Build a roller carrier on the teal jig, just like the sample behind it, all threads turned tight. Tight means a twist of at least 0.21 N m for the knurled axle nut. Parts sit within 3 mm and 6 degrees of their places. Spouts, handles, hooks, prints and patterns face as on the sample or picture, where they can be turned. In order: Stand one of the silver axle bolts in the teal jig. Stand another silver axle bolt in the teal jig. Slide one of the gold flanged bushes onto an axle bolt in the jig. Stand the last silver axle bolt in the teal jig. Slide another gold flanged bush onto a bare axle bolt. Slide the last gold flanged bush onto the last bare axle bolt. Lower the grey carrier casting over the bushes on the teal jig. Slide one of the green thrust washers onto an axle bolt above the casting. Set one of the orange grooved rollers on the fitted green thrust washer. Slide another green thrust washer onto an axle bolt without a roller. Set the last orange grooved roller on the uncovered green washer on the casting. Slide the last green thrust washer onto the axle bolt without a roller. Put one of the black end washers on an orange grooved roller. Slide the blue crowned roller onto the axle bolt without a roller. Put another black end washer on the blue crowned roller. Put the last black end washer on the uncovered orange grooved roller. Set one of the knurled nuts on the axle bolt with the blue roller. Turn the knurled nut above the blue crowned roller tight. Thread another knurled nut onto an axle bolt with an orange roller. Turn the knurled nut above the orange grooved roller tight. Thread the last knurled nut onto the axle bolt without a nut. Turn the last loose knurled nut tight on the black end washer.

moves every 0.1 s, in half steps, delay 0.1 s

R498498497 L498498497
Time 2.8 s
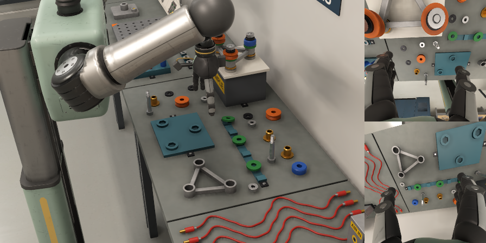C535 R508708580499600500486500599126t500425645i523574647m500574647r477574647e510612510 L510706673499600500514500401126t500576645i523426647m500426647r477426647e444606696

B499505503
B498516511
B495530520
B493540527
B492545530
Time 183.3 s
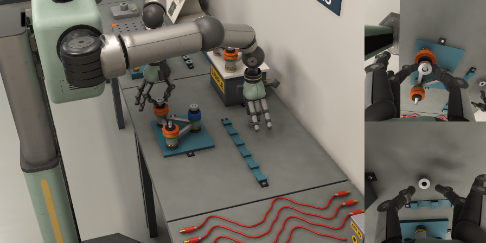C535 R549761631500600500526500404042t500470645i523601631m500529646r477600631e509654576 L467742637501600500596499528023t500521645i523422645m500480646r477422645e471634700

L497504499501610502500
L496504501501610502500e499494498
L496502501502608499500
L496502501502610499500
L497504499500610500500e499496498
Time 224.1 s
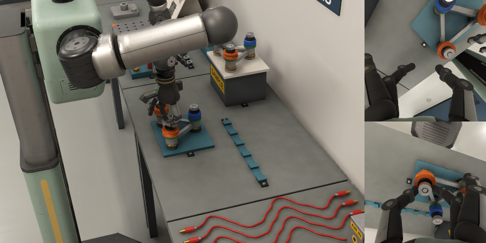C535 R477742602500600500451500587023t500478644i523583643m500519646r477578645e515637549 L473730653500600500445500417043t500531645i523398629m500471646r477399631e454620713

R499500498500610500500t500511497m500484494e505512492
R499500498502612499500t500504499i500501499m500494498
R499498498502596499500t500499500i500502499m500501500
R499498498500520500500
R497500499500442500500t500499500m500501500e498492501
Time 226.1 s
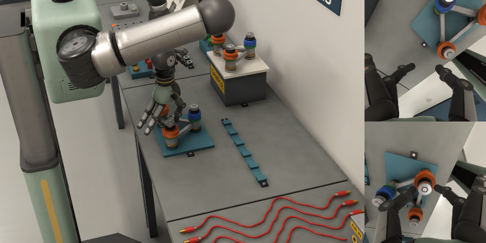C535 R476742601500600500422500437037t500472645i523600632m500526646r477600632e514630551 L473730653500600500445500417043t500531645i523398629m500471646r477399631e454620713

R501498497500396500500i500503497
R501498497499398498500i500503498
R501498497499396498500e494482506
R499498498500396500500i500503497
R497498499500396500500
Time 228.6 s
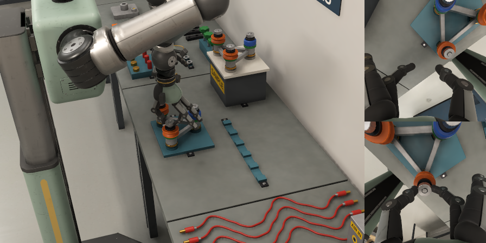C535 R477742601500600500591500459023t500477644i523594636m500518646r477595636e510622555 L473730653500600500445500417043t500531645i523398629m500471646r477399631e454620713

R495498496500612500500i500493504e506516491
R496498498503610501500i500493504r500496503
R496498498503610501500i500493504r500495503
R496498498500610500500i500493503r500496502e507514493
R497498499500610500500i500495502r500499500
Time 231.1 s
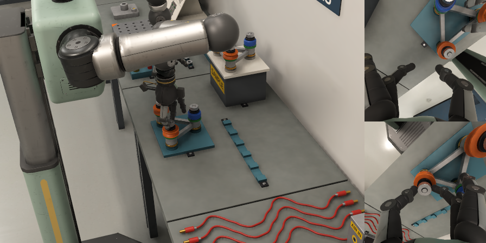C535 R477742602500600500524500597027t500475645i523578645m500520646r477578645e516640548 L473730653500600500445500417043t500531645i523398629m500471646r477399631e454620713

R496500498500396500500t500496500m500504500e496486505
R498498497499398498500t500497500m500503500
R498498497501396497500t500499500i500509495m500503500r500509495
R496498498500396500500i500514492r500514492
R498498497500398500500i500514492m500502500r500519488e495486503
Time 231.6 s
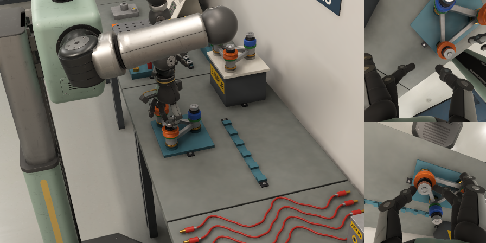C535 R476742601500600500433500574035t500472645i523579645m500524646r477579645e515636549 L473730653500600500445500417043t500531645i523398629m500471646r477399631e454620713

R498498497500400500500i500513491r500515490
R496498498500396500500i500511492r500511492
R498498497499398498500i500509493r500506495
R499500498499398498500i500506495r500504497e495484508
R499500498500398500500
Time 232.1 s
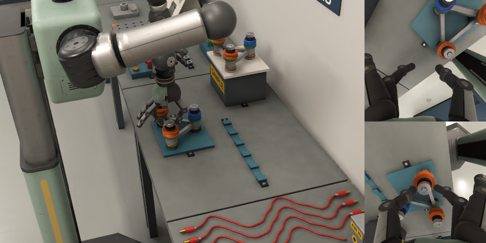C535 R476742601500600500401500487037t500472645i523599632m500526646r477600631e514633550 L473730653500600500445500417043t500531645i523398629m500471646r477399631e454620713

R499498498500398500500i500502498
R499498496499398498500e497482502
R499498496499396498500
R499498498500398500500
R500500500500398500500e497486502
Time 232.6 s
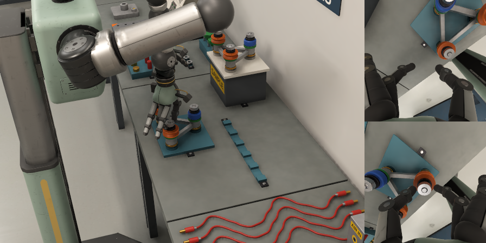C535 R476742601500600500455500411037t500472645i523602629m500526646r477602629e513628552 L473730653500600500445500417043t500531645i523398629m500471646r477399631e454620713

R501500497500398500500
R499498498500398500500
R499498498500398500500
R497500499502398499500e493484507
R498500501502398499500
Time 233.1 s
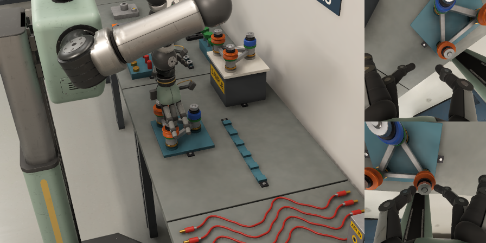C535 R477742601500600500548500412037t500472645i523602629m500526646r477602629e512625553 L473730653500600500445500417043t500531645i523398629m500471646r477399631e454620713

R500498500499398498500
R499500498499398498500
R499500498500396500500
R499498498500398500500t500502500m500499500e491482508
R499498498499398498500t500505500m500495500
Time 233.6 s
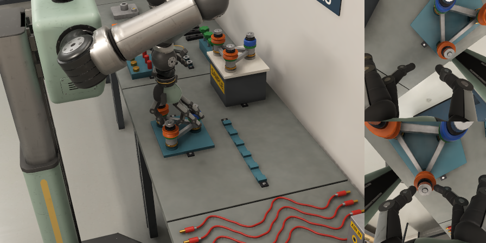C535 R477742601500600500599500489037t500472645i523602629m500526646r477602629e510621555 L473730653500600500445500417043t500531645i523398629m500471646r477399631e454620713

R496500501499404498500
R497500499500440500500t500505500m500496500
Rt500505500m500496500
R501498497500498500500t500499500m500496500
Rt500501500m500499500
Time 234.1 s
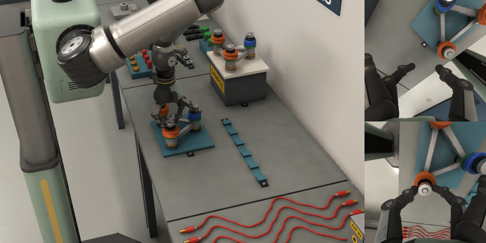C535 R477742601500600500585500552027t500476645i523602629m500521646r477602629e508618558 L473730653500600500445500417043t500531645i523398629m500471646r477399631e454620713

Rt500506498i500499501m500492497r500499501
Rt500513496i500497503m500484494r500496503
R499500498500524500500t500517494i500494505m500479491r500493506
R499500498502568499500i500494505r500494505
R501498497503600501500i500494505m500479492r500494505e507514486
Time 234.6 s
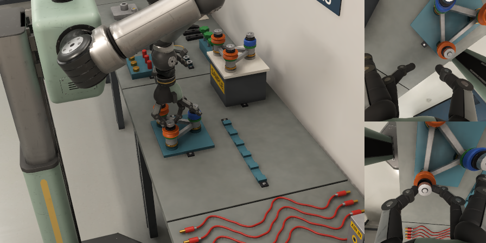C535 R477742601500600500592500540024t500478645i523599632m500519646r477598633e509619558 L473730653500600500445500417043t500531645i523398629m500471646r477399631e454620713

R499498496501610502500i500494505r500494505
R498498497500610500500i500493505r500493505
R498498497500610500500i500493504
R498498497500610500500i500493504e508516490
R498498497501610502500i500493504r500498501
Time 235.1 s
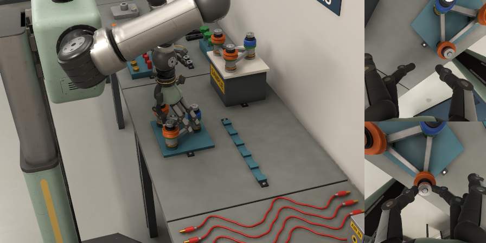C535 R477742601500600500582500442024t500478645i523589639m500519646r477589640e511623555 L473730653500600500445500417043t500531645i523398629m500471646r477399631e454620713

R498498497503610501500i500493504r500498501e505512490
R498498497502610499500i500493504r500498501
R496500498500612500500i500494503r500497502
R496498498501612502500
R496498498501610502500e503512493
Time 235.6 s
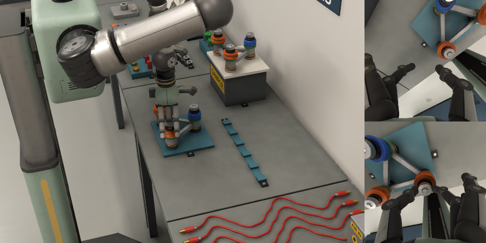C535 R477742601500600500492500400024t500478645i523579644m500519646r477586642e513627552 L473730653500600500445500417043t500531645i523398629m500471646r477399631e454620713

R497498499500610500500
R497498499500608500500
R497498499502610499500
R497498499502610499500e506514491
R497498499501610502500
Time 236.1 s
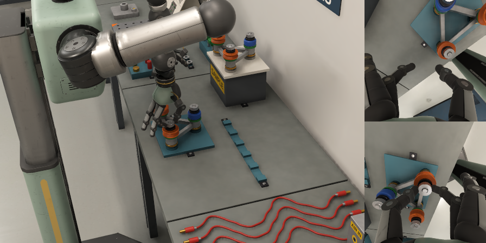C535 R476742601500600500410500457024t500478645i523578645m500519646r477585643e514632551 L473730653500600500445500417043t500531645i523398629m500471646r477399631e454620713

R498498501501610502500
R498498501500610500500e504512495
R498498501500610500500
R500498500500610500500
R500498500502610499500e502512496
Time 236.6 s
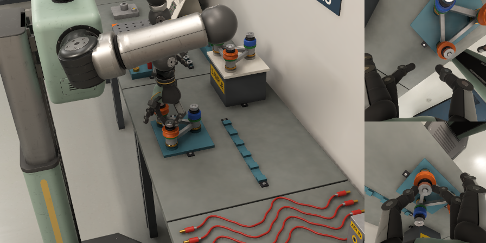C535 R476742601500600500417500556024t500478645i523578645m500519646r477585643e515636550 L473730653500600500445500417043t500531645i523398629m500471646r477399631e454620713

R500500500502610499500
R499500498500608500500
R499498498501610502500e502512492
R499498498501610502500t500508498m500489497
R501498497500610500500t500499500m500499500
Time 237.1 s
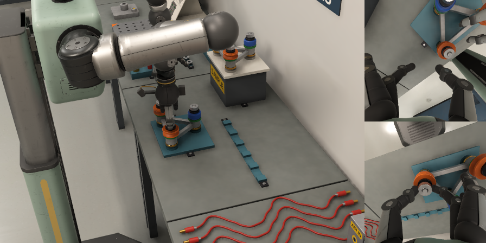C535 R477743601500600500505500600024t500478645i523578645m500519646r477585643e516640548 L473730653500600500445500417043t500531645i523398629m500471646r477399631e454620713

R501500497500562500500m500501500
R499498498500474500500
R497498499499412498500t500499500e499484506
R497498499501392497500m500501500
R497498499500392500500t500496500m500504500e496484505
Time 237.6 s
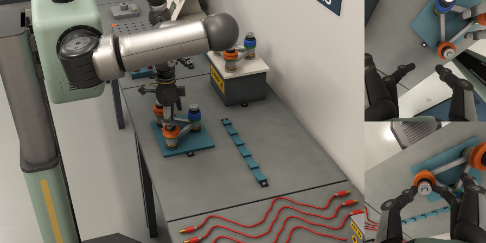C535 R477742601500600500501500600028t500475645i523578645m500521647r477585643e516640548 L473730653500600500445500417043t500531645i523398629m500471646r477399631e454620713

R496498498500392500500t500496499
R496498498499390498500t500497500i500503499m500504500r500502499
R496498498499388498500t500499500i500513493r500509494e497486507
R498498497500390500500i500514492
R498498497500392500500i500513491m500501500r500512491e495484503
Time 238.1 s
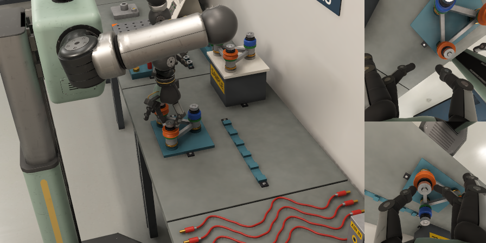C535 R476742601500600500414500552036t500472645i523586642m500526647r477590640e515636550 L473730653500600500445500417043t500531645i523398629m500471646r477399631e454620713

R498498497499390498500i500512491r500510492
R498498497499390498500i500510492
R499498498500390500500r500506495e496486501
R499498498500390500500i500504497r500504496
R499500496499390498500r500504496
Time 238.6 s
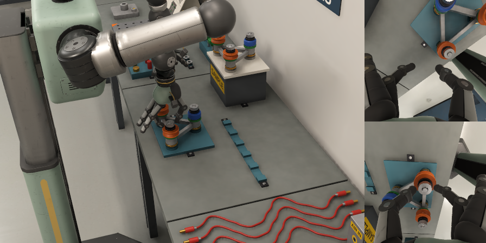C535 R477742601500600500412500453037t500472645i523601630m500526647r477599632e514632551 L473730653500600500445500417043t500531645i523398629m500471646r477399631e454620713

R498500497499392498500e498486504
R499498498500390500500r500502498
R499498498500390500500e495482503
R501498497499392498500
R500498500499390498500
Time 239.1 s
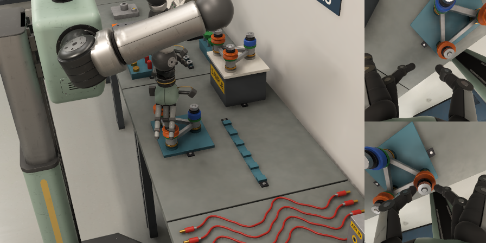C535 R477742601500600500496500400037t500472645i523602629m500526647r477602629e513628552 L473730653500600500445500417043t500531645i523398629m500471646r477399631e454620713

R500500500500392500500
R499500498500390500500e493484504
R499498498500390500500
R499498498499390498500
R499498498500390500500e493484507
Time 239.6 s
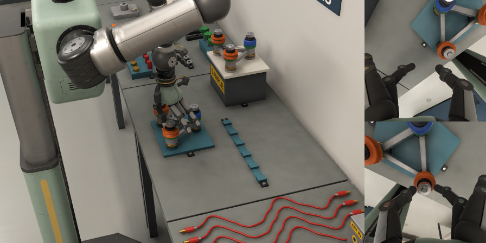C535 R477742601500600500583500445037t500472645i523602629m500526647r477602629e511623554 L473730653500600500445500417043t500531645i523398629m500471646r477399631e454620713

R497500499500390500500
R498500501500390500500
R500500500499390498500
R499498498500416500500e491488508
R496498498500460500500
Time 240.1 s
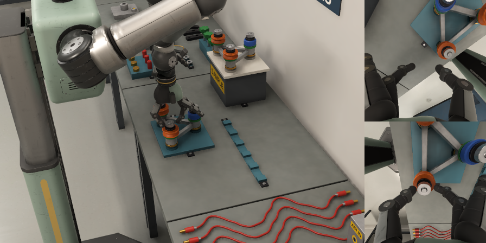C535 R477742601500600500591500542037t500472645i523602629m500526647r477602629e509620557 L473730653500600500445500417043t500531645i523398629m500471646r477399631e454620713

hold
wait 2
R499500498t500503500m500496500
R497502499t500505500m500495500
R496502498m500495500
Rt500505500m500495500
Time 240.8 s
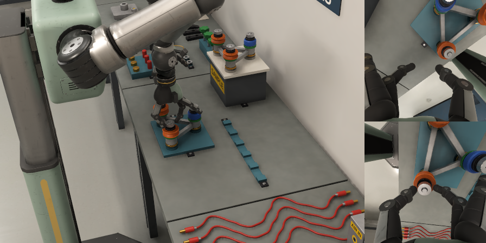C535 R477742601500600500587500550032t500474645i523602629m500524647r477602629e508619558 L473730653500600500445500417043t500531645i523398629m500471646r477399631e454620713

Rt500499500m500495500
Rt500502499m500495498
Rt500508497i500498502m500487495r500497503
R499500498500506500500t500514496i500494505m500480492r500494505
R498498497502542499500t500515495i500494505m500479491r500494505
R498498497502582499500t500515495i500494505r500494505
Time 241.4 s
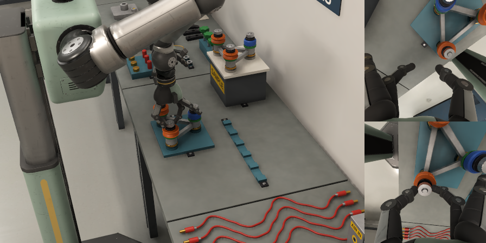C535 R477743601500600500587500549025t500477644i523600631m500519646r477600631e508619558 L473730653500600500445500417043t500531645i523398629m500471646r477399631e454620713

R498498497501598502500i500494505m500479491r500494505
R498498497501602502500i500494505r500493505e507512488
R498498497500604500500i500494504r500493504
R498498497500604500500r500493504
R498498497501602502500r500493504
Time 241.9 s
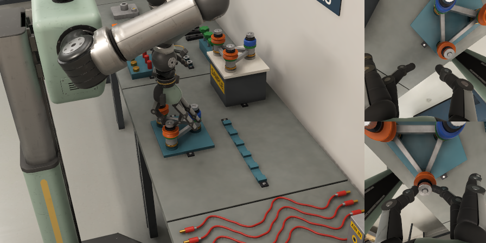C535 R477743601500600500593500464024t500478644i523590639m500519646r477590639e510623555 L473730653500600500445500417043t500531645i523398629m500471646r477399631e454620713

R498498497501602502500r500493504e505516492
R496498498500602500500i500503498r500493504
R496498498500602500500
R496498498502602499500
R496498498502604499500e505512492
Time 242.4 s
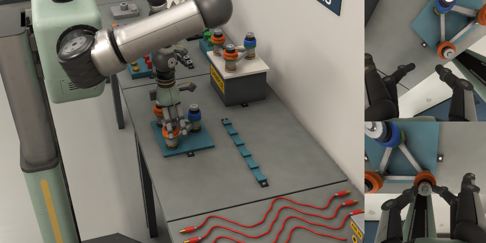C535 R477743601500600500524500403024t500478644i523585642m500519646r477580644e512627553 L473730653500600500445500417043t500531645i523398629m500471646r477399631e454620713

R496498498501602502500
R496498498501602502500
R496498498500604500500e503512498
R496498501500602500500
R496498501500602500500
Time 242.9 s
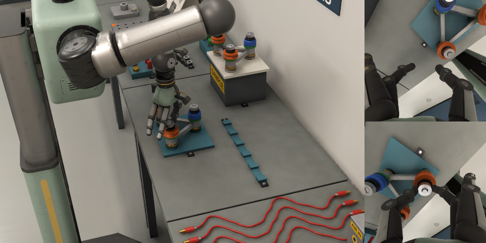C535 R476743601500600500433500426024t500478644i523586642m500519646r477579645e514631551 L473730653500600500445500417043t500531645i523398629m500471646r477399631e454620713

R497498499501604502500
R497498499501602502500e503512493
R497498499502602499500
R498498501502602499500
R498498501501598502500
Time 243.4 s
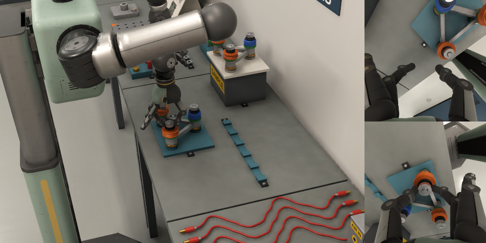C535 R476743601500600500401500513024t500478644i523586642m500519646r477579645e515635550 L473730653500600500445500417043t500531645i523398629m500471646r477399631e454620713

R499498498501572502500e499506496
R499498498500544500500
R497498499500520500500
R497498499500506500500
hold
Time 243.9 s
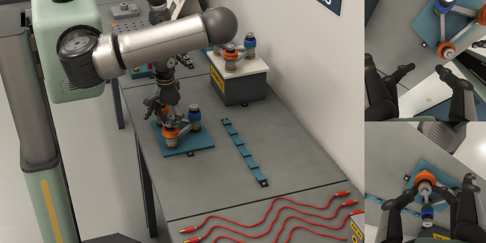C535 R476743601500600500424500565024t500478644i523586642m500519646r477579645e515637550 L473730653500600500445500417043t500531645i523398629m500471646r477399631e454620713

hold
R497498499500528500500t500523490i500504497m500468484
R497498499500550500500t500531485m500457474
R499498498500536500500t500531484i500503498m500457473
Rt500532484m500457473r500499500
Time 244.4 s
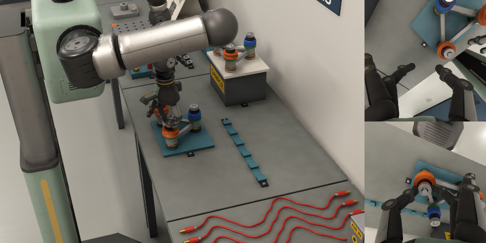C535 R476743601500600500440500580022t500478644i523585642m500518646r477579645e515638550 L473730653500600500445500417043t500531645i523398629m500471646r477399631e454620713

Rt500531484
Rr500499500
R497498499500504500500
R497498499500520500500
R497498499502534499500
R497498499502526499500
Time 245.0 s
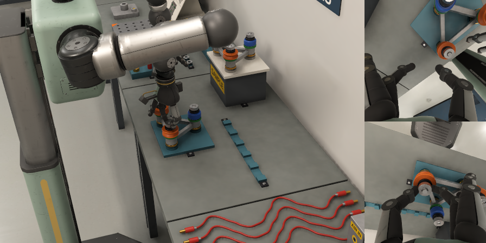C535 R476743601500600500446500584022t500479644i523586642m500518646r477578645e516638549 L473730653500600500445500417043t500531645i523398629m500471646r477399631e454620713

R497498499500510500500
hold
hold
R499498498500510500500
R499498498500520500500
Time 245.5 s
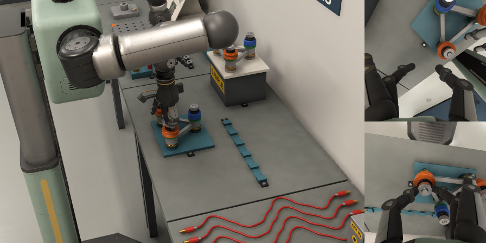C535 R476743601500600500456500590022t500479644i523586642m500518646r477578645e516639549 L473730653500600500445500417043t500531645i523398629m500471646r477399631e454620713

hold
hold
hold
R497498499500510500500
R497498499500518500500
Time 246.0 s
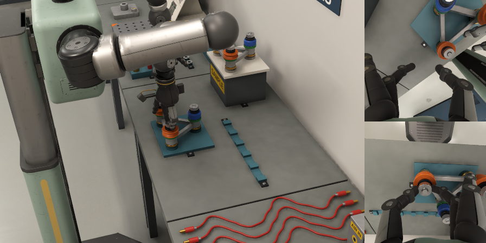C535 R476743601500600500463500593022t500479644i523586642m500518646r477578645e516639549 L473730653500600500445500417043t500531645i523398629m500471646r477399631e454620713

hold
hold
hold
R497496499500500500500t500517494i500501499m500476490
R497496499500498500500t500501500i500501500m500499500
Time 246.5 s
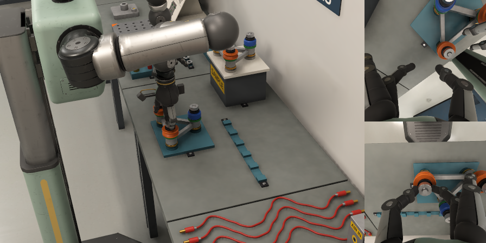C535 R476743601500600500469500595022t500479644i523586642m500518646r477578645e516640549 L473730653500600500445500417043t500531645i523398629m500471646r477399631e454620713

Rt500499500m500501500
Ri500501499
R499498498t500500499
R499496498t500500499m500501500r500502499
Rt500496500m500505500r500503499
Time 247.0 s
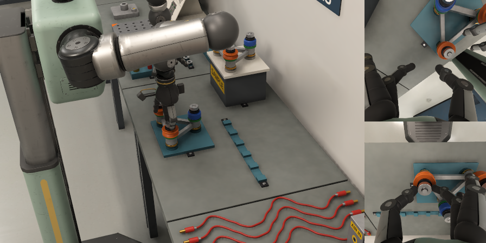C535 R476743601499600500468500595027t500476644i523586642m500521646r477578645e516640548 L473730653500600500445500417043t500531645i523398629m500471646r477399631e454620713

R497492499t500498500i500507496m500504500r500509496
R498480497t500494500i500508495m500505500r500511494e496478498
R499464496t500492500i500511492m500507500r500513492
R502440492t500490500i500508494m500510500r500512492
R506420484t500488500m500512500r500511491e483426466
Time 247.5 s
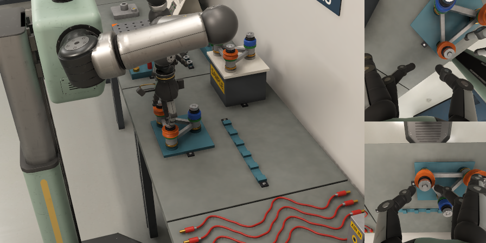C535 R476737601500600500468500595041t500469644i523595636m500528646r477592638e515635548 L473730653500600500445500417043t500531645i523398629m500471646r477399631e454620713

R514420467t500488500i500504497m500512500r500508493e477412443
R522430450500498500500t500487500i500504496m500512500e478434419
R533448433t500487500i500504496m500512500r500504497e479466402
R541466423500500500500t500487500m500512500
R545480418i500502498m500509500
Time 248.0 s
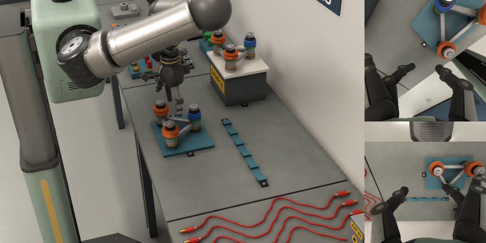C535 R483719589500600501468499595076t500452645i523598633m500546647r477603629e510618529 L473730653500600500445500417043t500531645i523398629m500471646r477399631e454620713

R545490416t500495500
R541500421
R537508428i500502498e468506421
R525516450i500503497e474494457
R512520475e492500484
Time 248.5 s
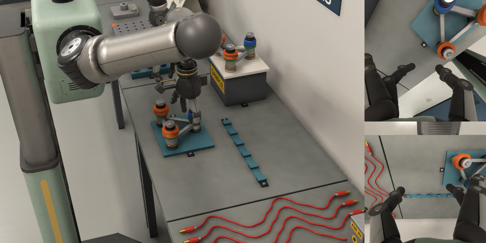C535 R495718568499600501468499595089t500446645i523596635m500553647r477603629e502620501 L473730652500600500445500417043t500531645i523398629m500471646r477399631e454620713

R505514490
Ri500505496
hold
hold
Ri500504496
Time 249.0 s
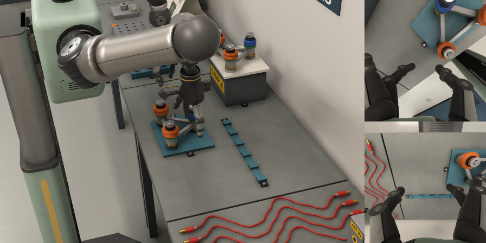C535 R496721566500600500468500595089t500446645i523598633m500553647r477603629e501621498 L473730653500600500445500417043t500531645i523398629m500471646r477399631e454620713

Ri500504497
R497500502
R498500504
hold
hold
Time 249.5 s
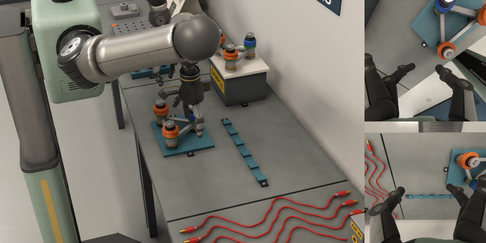C535 R496721566500600500468500595089t500446645i523602630m500553647r477603629e501621498 L473730653500600500445500417043t500531645i523398629m500471646r477399631e454620713

R497498499
hold
hold
hold
hold
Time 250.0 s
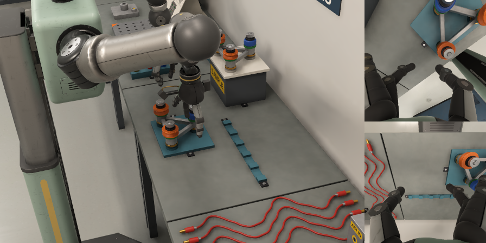C535 R496721566500600500468500595089t500446645i523603629m500553647r477603629e501621499 L473730652500600500445500417043t500531645i523398629m500471646r477399631e454620713

hold
hold
hold
hold
hold
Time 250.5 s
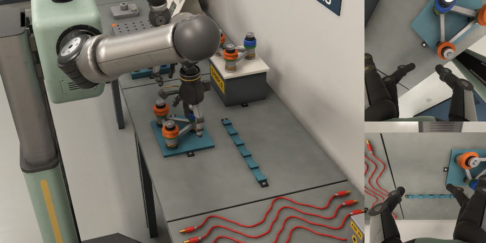C535 R496721566500600500468500595089t500446645i523603629m500553647r477603629e501621499 L473730653500600500445500417043t500531645i523398629m500471646r477399631e454620713

done
